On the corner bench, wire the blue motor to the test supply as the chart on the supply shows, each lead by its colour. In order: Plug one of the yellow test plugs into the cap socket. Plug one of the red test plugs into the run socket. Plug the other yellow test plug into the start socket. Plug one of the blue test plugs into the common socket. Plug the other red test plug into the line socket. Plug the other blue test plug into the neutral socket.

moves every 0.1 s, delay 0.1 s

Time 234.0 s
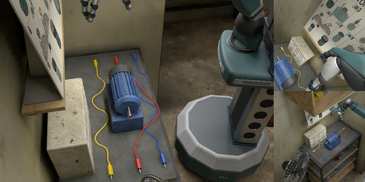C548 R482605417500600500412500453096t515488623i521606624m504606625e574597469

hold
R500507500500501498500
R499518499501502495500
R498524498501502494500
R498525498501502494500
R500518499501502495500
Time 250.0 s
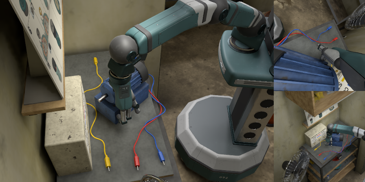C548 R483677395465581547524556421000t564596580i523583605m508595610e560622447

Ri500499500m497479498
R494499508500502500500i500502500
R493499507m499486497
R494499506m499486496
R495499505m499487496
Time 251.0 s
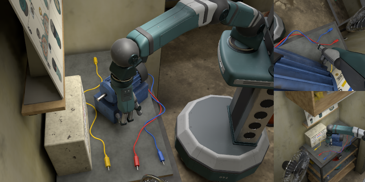C548 R485678393463581546528557423000t564596580i523580604m502581612e562621446

R499498502
R500499501m501493497
R500499500m501494497
Rm501496498
R499499501m501498499
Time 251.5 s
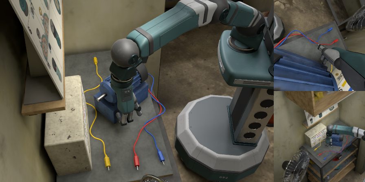C548 R485678393463581546528556422000t564596580i523580604m504578609e562622446

Rm501500500
Rm501501501
Rm500502501
Rm500503502
Rm500504502
Rm500504501
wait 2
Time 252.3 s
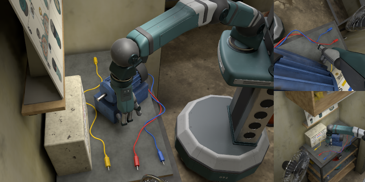C548 R485678393463581546527556422000t564596580i523580604m505583611e562621446

R501502501498503501500
R502505501497507502500
R502507501495510502500
R501508501495511503500
R501507502495510502500
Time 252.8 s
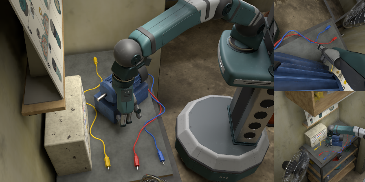C548 R485681393466582545515552416000t564596580i523580604m505584611e564617449

R501504502496508502500
R498502503498505501500
R495499505
R494498507500501500500
R493498508500502500500m499498501
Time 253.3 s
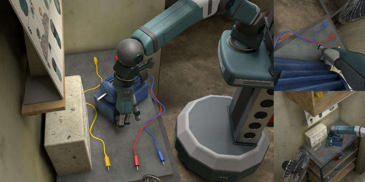C548 R485681394468583545508550414000t564596580i523580604m506587610e565614450

R491499509500503500500
R489499511500504500500m498494501
R487500512499505500500m497492501
R485500513499506500500m495489501
R484501514499506499500m494486501
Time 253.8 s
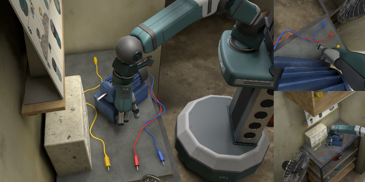C548 R485680396470584546506549413000t564596580i523580604m509593611e565614451

R482501516499507499500m494483500
R481501517499508500500m493481500
R481500517498508500500m494479499
R481500518499507500500m493477498
R481500519499508500500m494475497
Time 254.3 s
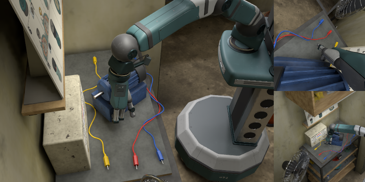C548 R482680398474584547500549413000t564596580i523580604m508595612e563616451

R482500519498508500500m494473496
R483500520498509500500m496472495
R484499520498509500500m496471494
R486498519498508500500m498471493
R488498518499506500500m498470492
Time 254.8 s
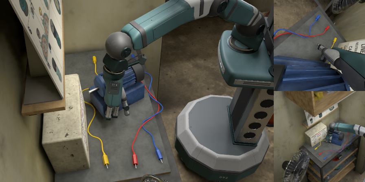C548 R479680400479585548493548412000t564596580i523580604m504591613e561617452

Rm500471490
Rm501471489
hold
Rm502474489
hold
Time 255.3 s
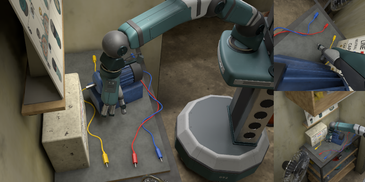C548 R477681402481585549491548413000t564596580i523580604m502583611e560618453

hold
Rm502480491
Rm502482492
R498496508499502501500m502483493
R496496511498504501500m502484493
R494496515498507501500m502485494
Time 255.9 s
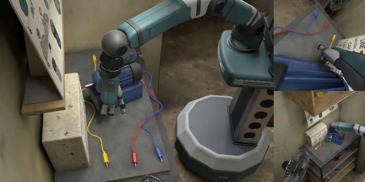C548 R476681403481585548490547412000t564596580i523580604m503580610e560618453

R492496518498509501500
R491497520497509501500m500483495
R491498521497509501500m499483495
R490498523498510500500m498482496
R489498524498510500500m498481496
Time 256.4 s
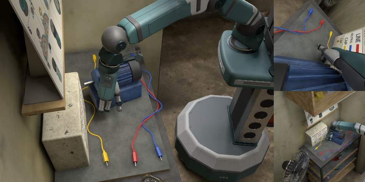C548 R475680407486587547478544413000t564596580i523580604m507586609e560616456

R489499525498510500500
R490500527498510499500m498478496
R491500528498510499500m497476495
R491501529498510499500m497474495
R491501531499510498500m497472495
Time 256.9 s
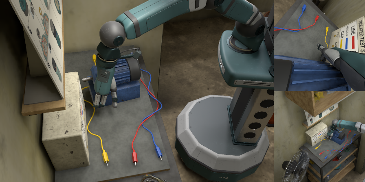C548 R473679411490588546469541414000t564596580i523580604m507591611e560614458

R491502532499510498500m497470494
R491502533499511497500m497469493
R493502534499512496500
R493502536499513496500m498468492
R495502537499512496500
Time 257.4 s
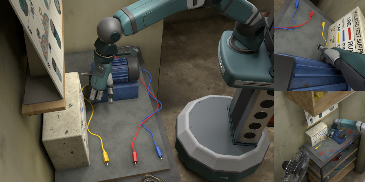C548 R472679416499589545458541419000t564596580i523580604m505593611e559613461

R496502537499512495500m499468491
R497502537499513495500m499468491
R498502537499513495500m499467490
R499502538499513495500
R500502537499513495500
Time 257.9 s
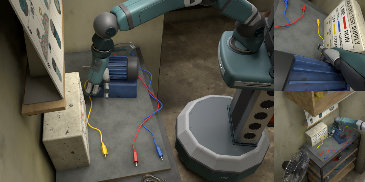C548 R471679421509590543448541425000t564596580i523580604m504593611e559612463

R502502536499513495500m499467489
R503502532499513495500m500467489
R504501527499512495500
R503501520500511496500m502468489
R501500509500507497500
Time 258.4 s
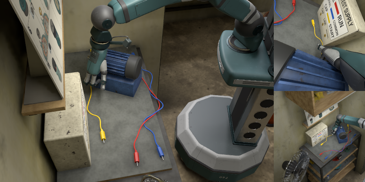C548 R471679430521590539438543434000t564596580i523580604m502588610e557612466

R499499501500503498500
R500498500500501499500
Rm502480491
R502496505m501485494
Rm501487495
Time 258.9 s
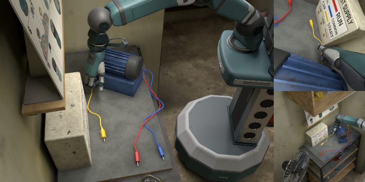C548 R470680429524589538437545436000t564596580i523580604m504576607e555616465

Rm501488496
R502497503m501490497
R500498495500499500500m501491498
R498498488m501493499
R499495488499503500500m501499500
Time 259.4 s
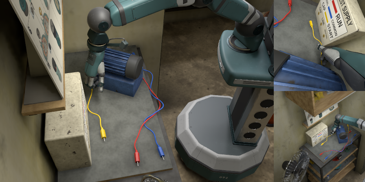C548 R470679427524589539438545435000t564596580i523580604m504568606e554618464

R501489492498509500500m500512504
R505482497497514500500m500514504
R507478498496517500500m500512503
R508477499496519500500
R509477500495519499500
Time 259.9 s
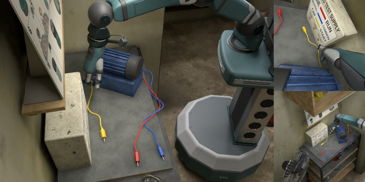C548 R472672424531591528426542448000t564596580i523580604m505582611e555616464

R508478500495519499500
R508479500495519499500
R508480501495519499500
R508480502495519499500
R508481503495518499500
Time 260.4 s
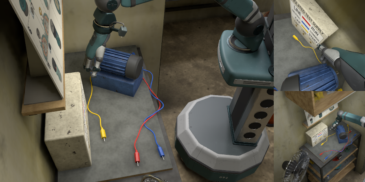C548 R477660423539592506411539476000t564596580i523580604m505584611e562607467

R508483504496518499500
R509485505496519499500
R509486506495519499500
R509487507495519499500
R509489507496518498500
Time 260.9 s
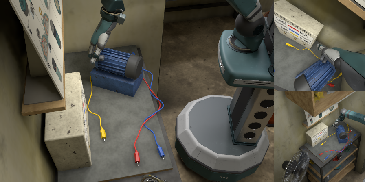C548 R482652425539591484408540503000t564596580i523580604m505584611e570599471

R508491508496518498500
R508493508495519498500
R509494509495519499500
R509496509495518498500
R508498509496518498500
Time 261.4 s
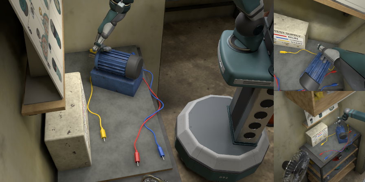C548 R486648428533588464415544530000t564596580i523580604m505584611e577593475

R508500509496518498500
R508502509495519498500
R508504509495519498500
R508506509496518498500
R508507508496518497500
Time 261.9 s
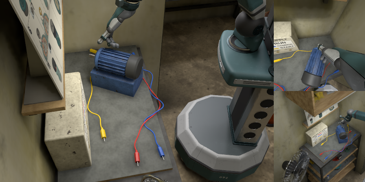C548 R489649431522583449429549551000t564596580i523580604m505584611e583590478

R508508508496519498500
R508510508495519498500
R508511508496519498500
R508511507496518497500
R508512506496518498500
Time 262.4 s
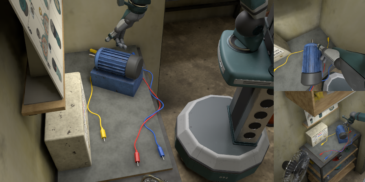C548 R493655435504578437454557568000t564596580i523580604m505584611e590586481

R508513505495519498500
R507514504495519498500
R506515504496518497500
R507515504496518497500
R507515503495519498500
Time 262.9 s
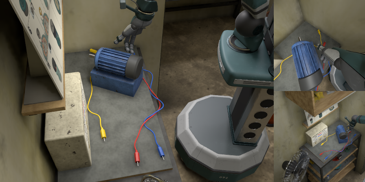C548 R496661437487573433478564574000t564596580i523580604m505584611e593585482

R506516502495519498500
R506517501495518498500
R505517501495518498500
R506517500495519498500
R505517500495519497500
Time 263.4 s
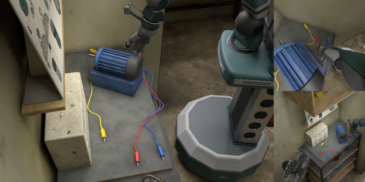C548 R499670437466568434505571570000t564596580i523580604m505584611e595585483

R505517499495518497500
R504516499495517498500
R504515498496516498500
R503512498497512498500
R502508499498509499500
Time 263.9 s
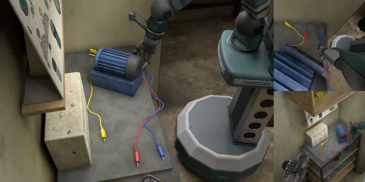C548 R500678437449564442529576559000t564596580i523580604m505584611e595585481

R501504500
hold
R500500500500500500500
hold
R500500499
R498500495500499500500
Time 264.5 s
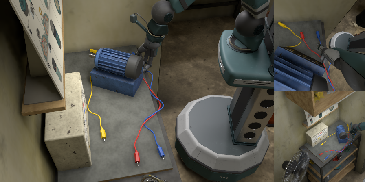C548 R501679437446563444532576556000t564596580i523580604m505584611e594585481

R496500490500497500500
R497498489500497500500
R499497487500497500500
R500498485
R501499483499498501500m498494502
